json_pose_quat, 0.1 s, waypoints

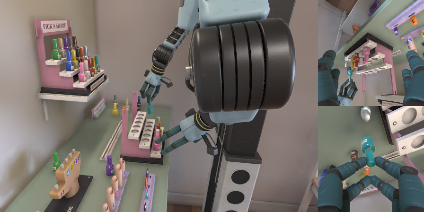R 240 -286 155, 31 -5 -95, 38 92 7, 8, tips 18 -13 130, 19 12 130, -19 5 128, -19 -6 128. L 93 76 153, 41 -49 -77, 76 65 0, 112, tips 19 66 131, 19 -66 131, -19 -66 131, -19 66 131. Base. Camera 127 686 511, 5 -93 -37, -100 -8 6
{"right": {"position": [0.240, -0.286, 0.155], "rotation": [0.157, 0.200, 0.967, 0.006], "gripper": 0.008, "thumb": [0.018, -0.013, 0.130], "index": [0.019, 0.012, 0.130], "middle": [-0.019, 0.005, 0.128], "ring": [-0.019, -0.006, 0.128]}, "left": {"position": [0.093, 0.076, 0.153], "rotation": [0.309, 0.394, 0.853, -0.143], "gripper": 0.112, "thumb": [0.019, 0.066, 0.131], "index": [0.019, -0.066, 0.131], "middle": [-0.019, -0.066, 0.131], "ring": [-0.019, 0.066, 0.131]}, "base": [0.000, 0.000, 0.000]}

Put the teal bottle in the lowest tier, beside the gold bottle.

{"right": {"position": [0.175, -0.209, 0.171], "rotation": [0.172, 0.430, 0.885, -0.034], "gripper": 0.000, "thumb": [0.018, 0.002, 0.123], "index": [0.019, -0.011, 0.119], "middle": [-0.019, -0.010, 0.120], "ring": [-0.019, 0.009, 0.120]}, "left": {"rotation": [0.310, 0.398, 0.851, -0.144]}}
